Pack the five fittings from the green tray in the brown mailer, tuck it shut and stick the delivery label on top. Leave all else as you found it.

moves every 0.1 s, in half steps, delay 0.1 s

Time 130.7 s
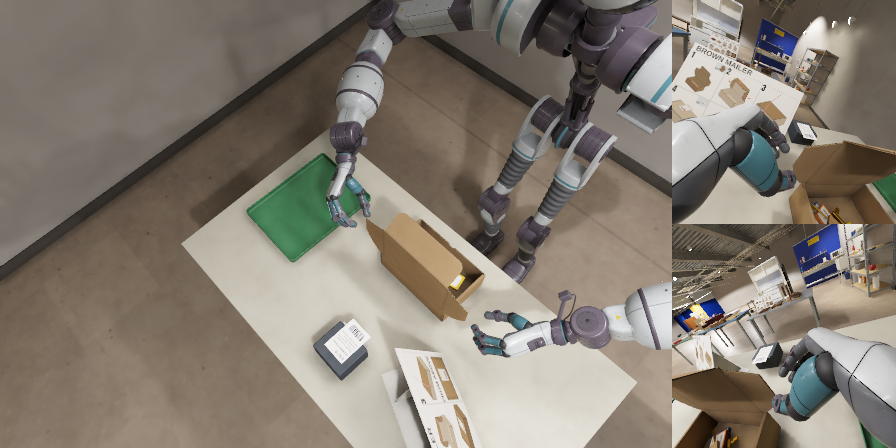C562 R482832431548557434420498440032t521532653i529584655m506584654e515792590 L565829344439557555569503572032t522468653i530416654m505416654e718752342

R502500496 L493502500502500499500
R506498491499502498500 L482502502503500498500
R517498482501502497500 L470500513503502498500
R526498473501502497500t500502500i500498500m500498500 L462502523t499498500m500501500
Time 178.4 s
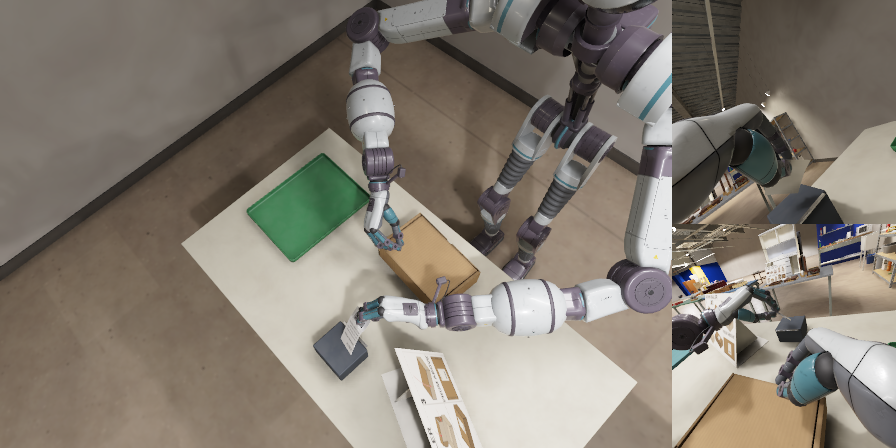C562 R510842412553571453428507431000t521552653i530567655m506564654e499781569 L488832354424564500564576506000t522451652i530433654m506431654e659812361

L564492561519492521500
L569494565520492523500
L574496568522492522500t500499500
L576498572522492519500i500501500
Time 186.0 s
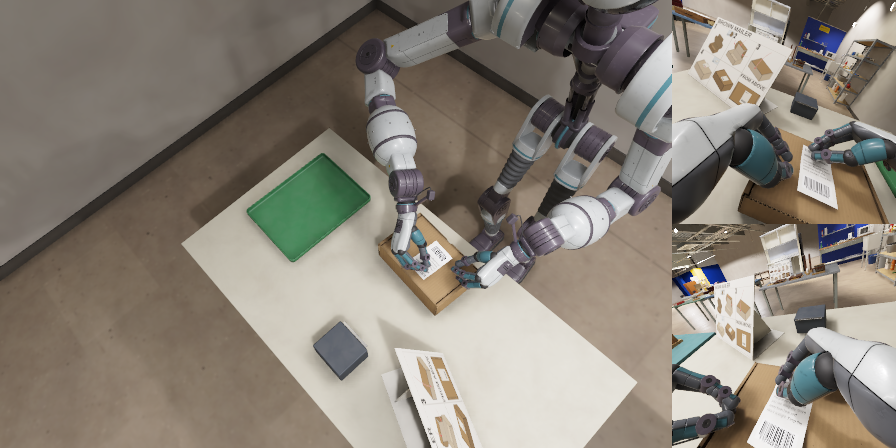C562 R529852398552570451428506431000t521551653i530567655m506560651e505800556 L556849392434566535542493591000t522454653i530435655m506435654e697853450

L500514500t500495500e523494473
L500510500t500498499i500503499m500501500e512496485
Lt500496499i500504499m500501500e504498495
Lt500498499i500503499
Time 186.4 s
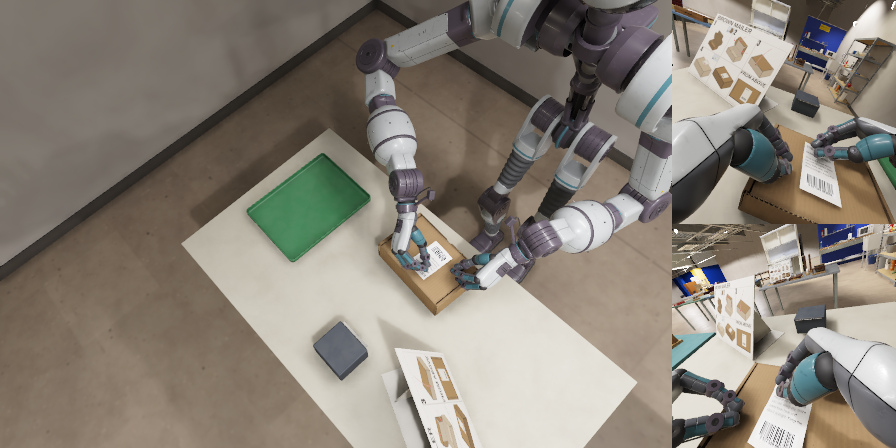C562 R529852398552570451428506431000t521551653i530567655m506560651e505800556 L556851392434566535542494591000t521451653i530435655m506436654e702852444

hold
hold
R506514506
R511510509 L498510501
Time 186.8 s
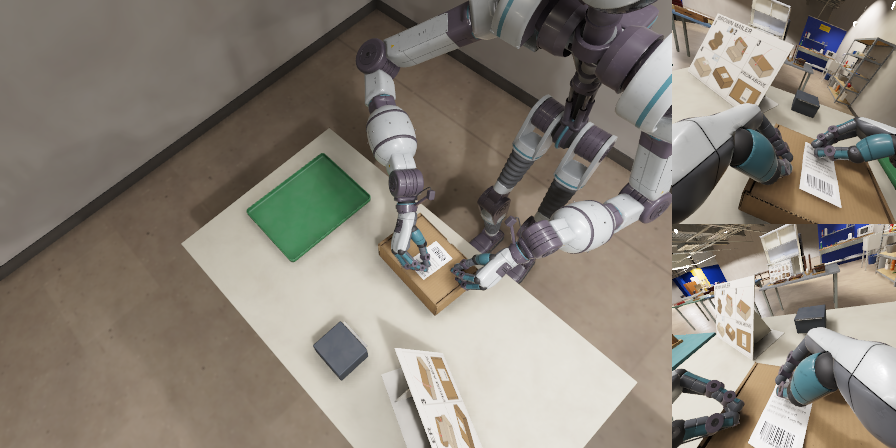C562 R529852398552570451428506431000t521551653i530567655m506560651e505800556 L556851392434566535542494591000t521451653i530436655m506437653e702852444

R524510518
R535510525
R540510528502502499500e515510523
R540512528
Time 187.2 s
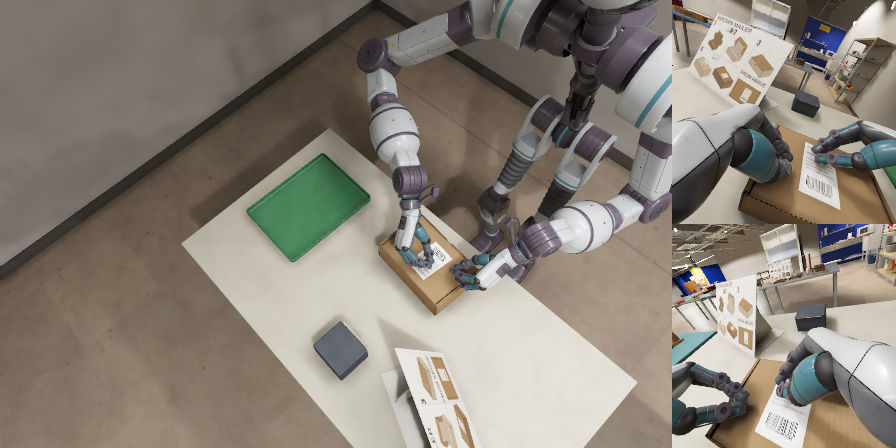C562 R533852401552571452428506431000t521551653i530567655m506562652e506801559 L556851392434566535542494591000t521451653i530436655m506438653e702852444

R539510527
R539510527
R538508525
R538508518
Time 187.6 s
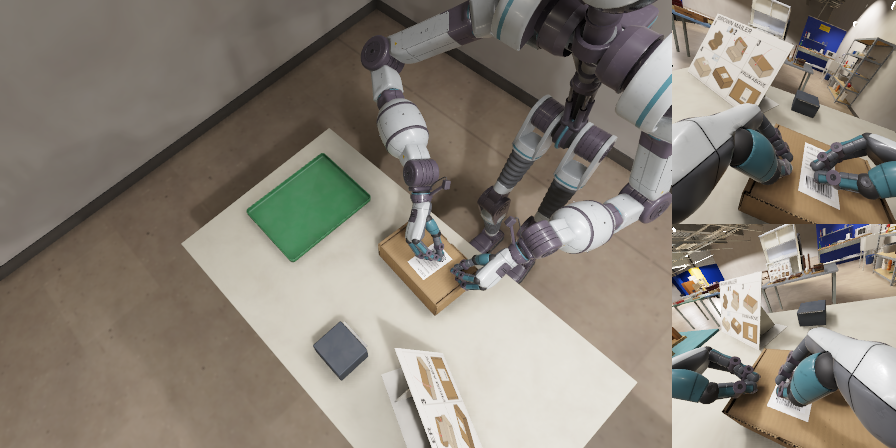C562 R541852406551571451427506432000t521551653i530567655m506562653e510803564 L556851392434566535542494591000t521451653i530436655m506438653e702852444

R532508498
R524508479
R505506471e497510471
R485506469e490498471
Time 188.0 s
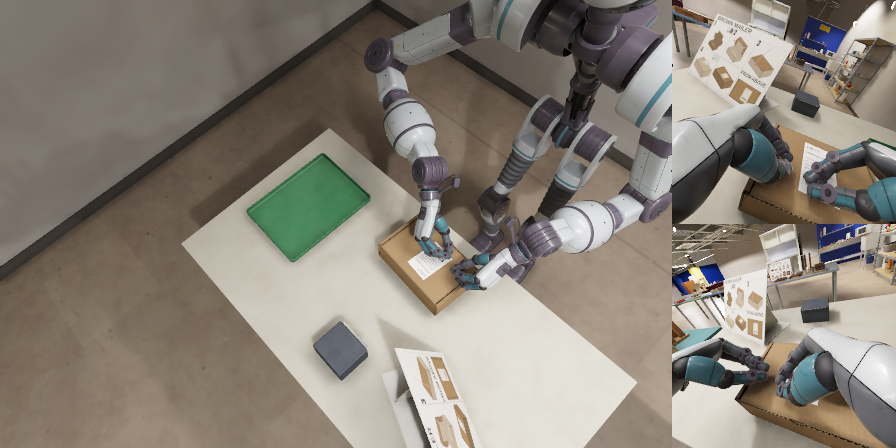C562 R547852407551571452427506432000t521551653i530567655m506560652e512807563 L556851392434566535542494591000t521451653i530436655m506437653e702852444

R468506470e488492474
R463506474e487492477
R461506473e486492478 L501510502
R461506473e487492477
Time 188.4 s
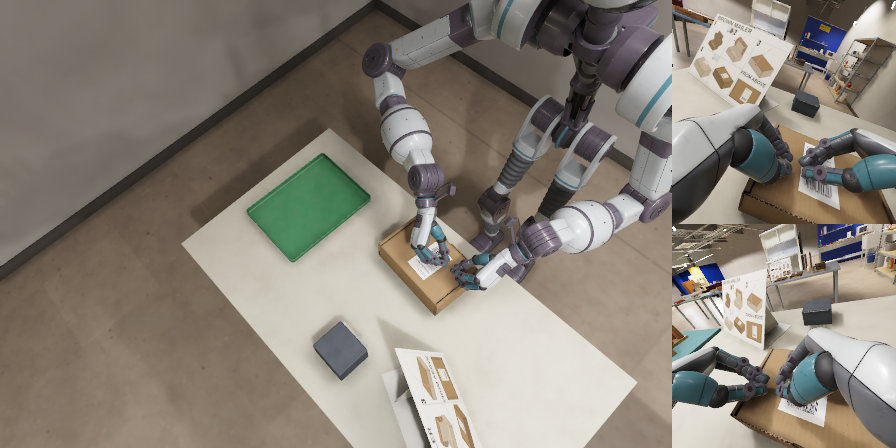C562 R543852401552571452427507432000t521551653i530566654m506560652e509806557 L556851392434566535542494591000t521451653i530436655m506438653e702852444

R458506473e487490477
R458506473
R459508474
R461508480
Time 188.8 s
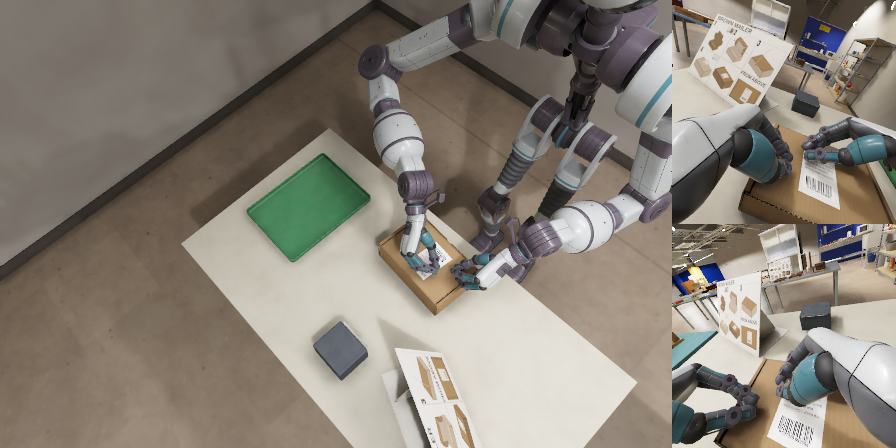C562 R535852395552571452427507432000t522551653i530566654m506559651e506803553 L556851392434566535542494591000t521451653i530436655m506438653e702852444

R465508497
R465508516
R468508531
R472510538
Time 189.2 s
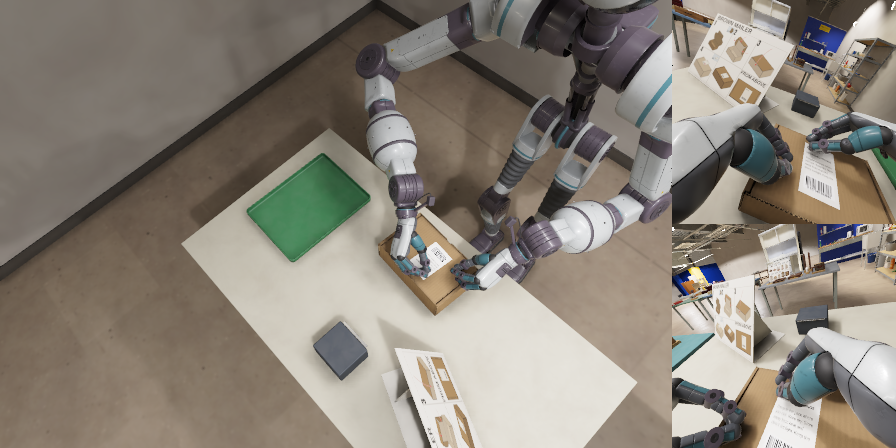C562 R528852394552570452427507432000t522551653i530566654m506559652e504801552 L556851392434566535542494591000t521451653i530436655m506438653e702852444

R484510537
R499510534
R518510534e504494528
R533510531
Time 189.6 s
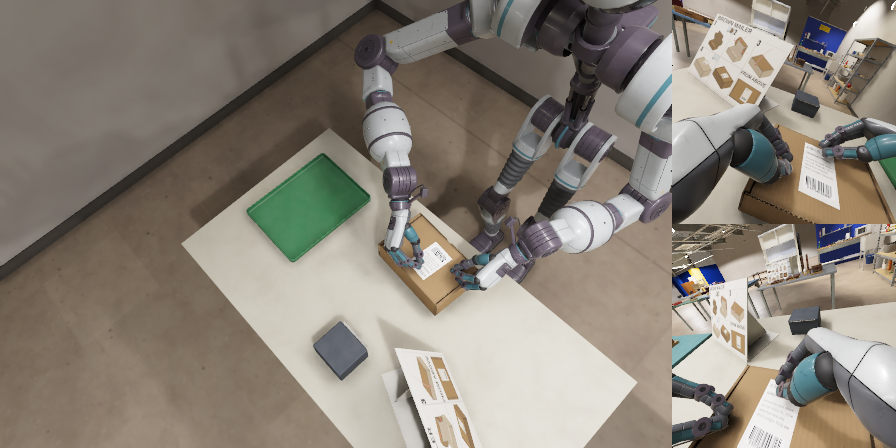C562 R525852401551571451427506432000t522551653i530566654m506561652e504798559 L556851392434566535542494591000t521451653i530436655m506438653e702852444

R539510530
R540510528
R539510527
R539510527
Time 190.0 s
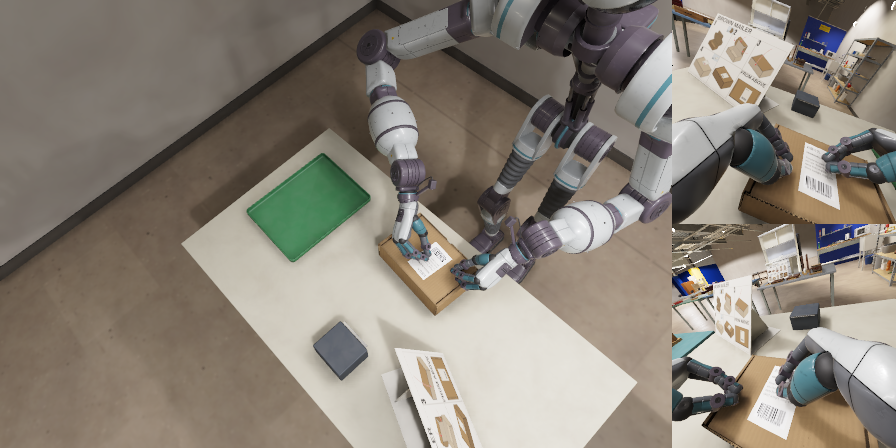C562 R531852407551571451427506432000t522551653i530566654m506561652e506798565 L556851392434566535542494591000t521451653i530436655m506438653e702852444

R540508528
R541508526
R533508521e510504515
R523508516
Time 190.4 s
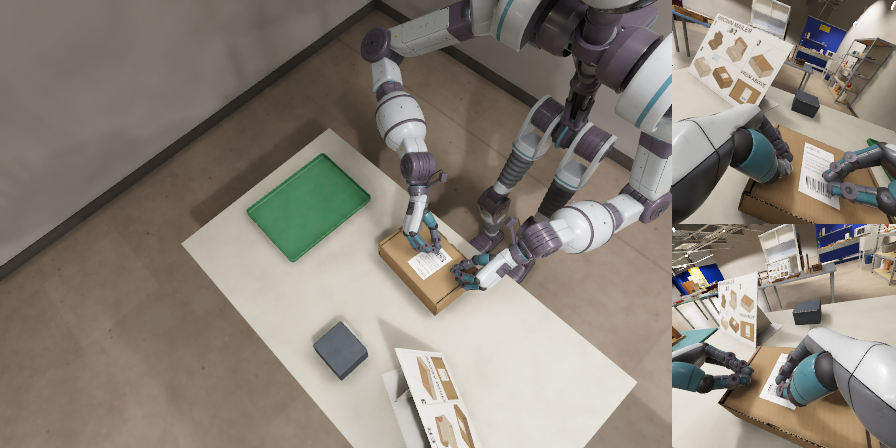C562 R540852412551571451427506432000t522551653i530566654m506562653e510801570 L556851392434566535542494591000t521451653i530436655m506438653e702852444

R511508509
hold
hold
R503498501 L501502502
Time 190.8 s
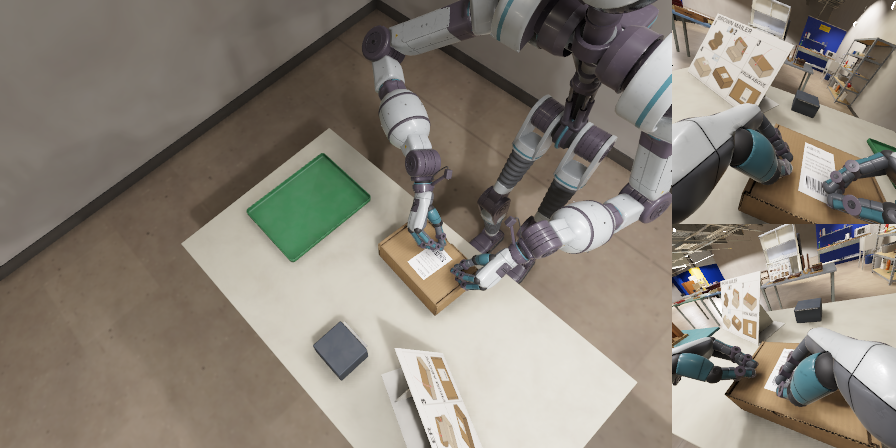C562 R542852414551571451427506432000t522551653i530566654m506562653e510801571 L556851392434566535542494591000t521451653i530436655m506438653e702852444

R502488503 L501490502
R497470509 L503472498
R489456519 L508456494
R479454538t500498500i500502500m500505501 L518454488t500501500i500498500m500495501
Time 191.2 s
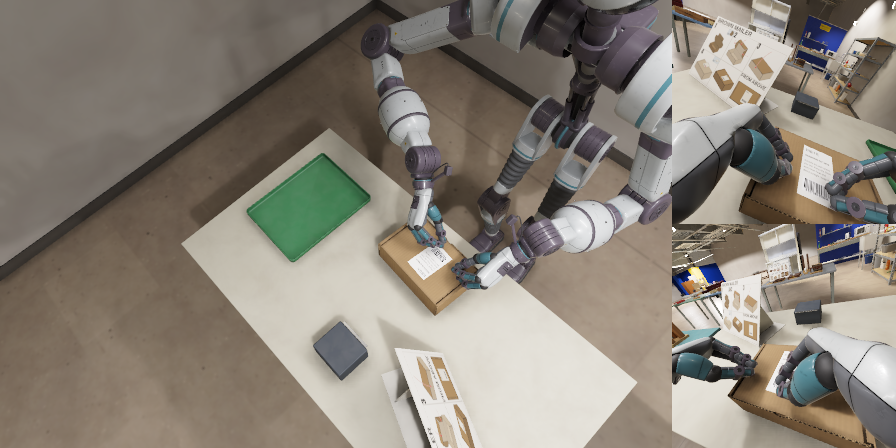C562 R542848416551571451427506432000t521551653i530566654m506563654e510799572 L557847391434566535542494591000t521451653i530436655m506437654e701852443

R469460559t500490500i500509500m500513501 L530460480t500509500i500487501m500488501
R460464577t500485500i500511500m500514500 L539462472t500513500i500485501m500486500
R455468587t500486500i500512500m500513500e496400584 L543466471t500512500i500487500m500487500
R453470591 L546468467
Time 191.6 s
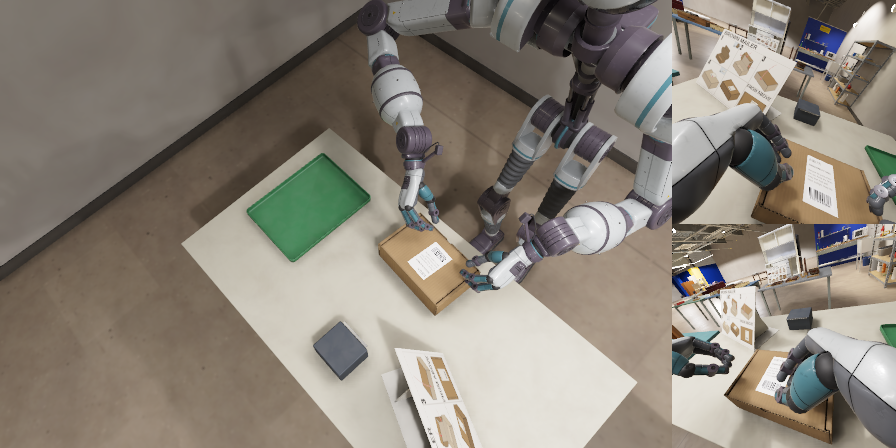C562 R535839429551571451427506432014t521541653i530575654m506576654e508786584 L563838386434566535542494591016t521460653i530423655m506425654e704851438

R453470591 L546470467
R453472589 L544472469
R458474581 L541474471
R468480560 L529478478
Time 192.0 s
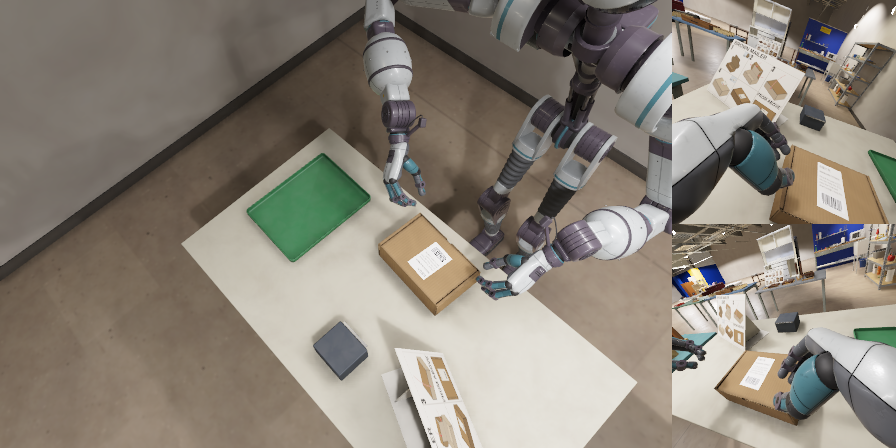C562 R525832449551571451427506432025t521535653i530581654m506581654e510763602 L573831380434566535542494591025t521464653i530420655m506419654e711847431

R479488538 L519488485
R489496517 L507496493
R496500505502500499500
hold
